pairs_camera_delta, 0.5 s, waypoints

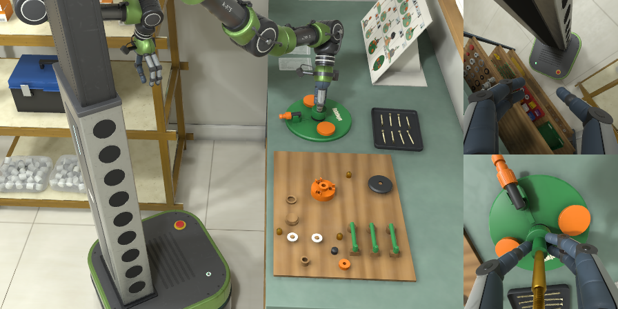R 284 -164 1906, 1 72 70, 14 -69 71, 21, tips 0 -22 144, 12 15 146, -12 18 146. L -271 -244 1932, 10 93 35, -63 -21 75, 49, tips 0 34 146, 12 -32 146, -12 -33 147. Base. Camera 2118, -1 -72 -69

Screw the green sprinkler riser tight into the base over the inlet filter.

R: position x=+1 y=+0 z=+0 rotation rx=-1.2 ry=-51.1 rz=-49.5 grip=+4 thumb thumb_x=+0 thumb_y=+0 thumb_z=+1 index index_x=+0 index_y=+6 index_z=+0 middle middle_x=+0 middle_y=+3 middle_z=+0 | L: position x=+0 y=+0 z=+0 rotation rx=+0.0 ry=+0.0 rz=+0.0 grip=+1 thumb thumb_x=+0 thumb_y=+0 thumb_z=+0 index index_x=+0 index_y=+0 index_z=+0 middle middle_x=+0 middle_y=-1 middle_z=+0 | base forward=+0 left=+0 turn_left=+0.0
